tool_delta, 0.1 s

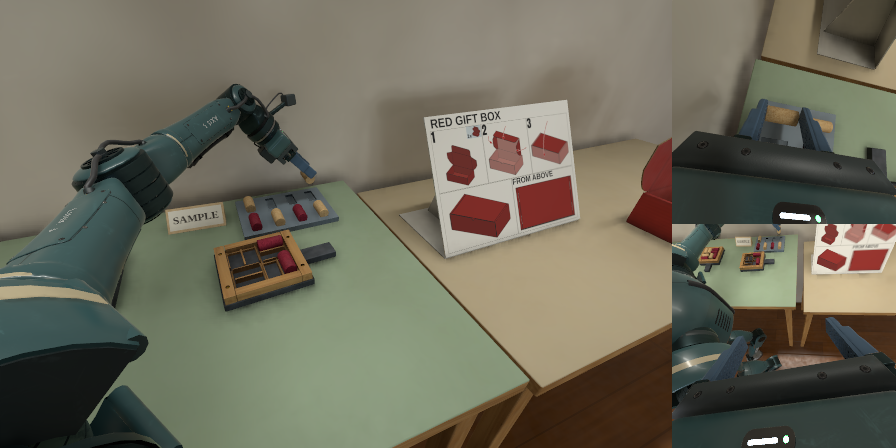R 358 33 -67, -38 62 69, 83 -10 55, 110. L -70 310 698, 61 75 24, 37 0 -93, 45. Base. Head 34 34. Camera 1248, 0 56 83, 100 0 0

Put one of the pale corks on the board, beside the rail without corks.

R500500500 L509500469500500500494
